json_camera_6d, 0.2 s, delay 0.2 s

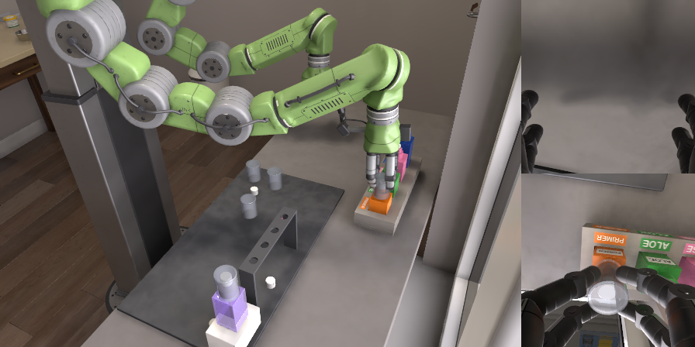R 262 13 940, 16 81 56, 33 -58 74, 13, tips 19 -14 145, 18 15 145, -18 15 145, -18 -15 145. L 164 -164 1272, 4 89 45, 98 5 -17, 126, tips 18 74 147, 18 -74 147, -18 -74 147, -18 74 147. Base. Camera 1453, -6 -80 -59
{"right": {"position": [0.262, 0.013, 0.940], "rotation": [-0.929, -0.067, 0.364, 0.333, -0.583, 0.741], "gripper": 0.013, "thumb": [0.019, -0.014, 0.145], "index": [0.018, 0.015, 0.145], "middle": [-0.018, 0.015, 0.145], "ring": [-0.018, -0.015, 0.145]}, "left": {"position": [0.164, -0.164, 1.272], "rotation": [0.177, -0.449, 0.876, 0.984, 0.049, -0.174], "gripper": 0.126, "thumb": [0.018, 0.074, 0.147], "index": [0.018, -0.074, 0.147], "middle": [-0.018, -0.074, 0.147], "ring": [-0.018, 0.074, 0.147]}, "base": [0.000, 0.000, 0.000]}

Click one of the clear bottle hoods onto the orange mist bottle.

{"right": {"position": [0.262, 0.026, 0.949], "rotation": [-0.929, -0.072, 0.362, 0.333, -0.587, 0.738], "gripper": 0.000, "thumb": [0.018, -0.001, 0.139], "index": [0.020, -0.006, 0.135], "middle": [-0.016, -0.006, 0.136], "ring": [-0.016, 0.006, 0.135]}, "left": {"position": [0.164, -0.164, 1.272], "rotation": [0.177, -0.449, 0.876, 0.984, 0.049, -0.174], "gripper": 0.126, "thumb": [0.018, 0.074, 0.147], "index": [0.018, -0.074, 0.147], "middle": [-0.018, -0.074, 0.147], "ring": [-0.018, 0.074, 0.147]}, "base": [0.000, 0.000, 0.000]}
